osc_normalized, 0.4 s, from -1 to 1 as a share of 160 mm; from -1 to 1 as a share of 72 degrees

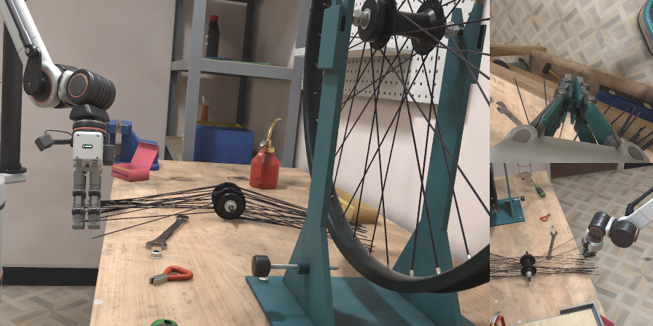R 565 -26 -4, 29 -23 -93, -65 66 -37, 5. Camera 1303 -673 275, -52 84 -15, 84 54 10

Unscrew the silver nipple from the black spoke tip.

[-0.001, 0.006, 0.004, -0.110, -0.132, -0.037, 0.67]
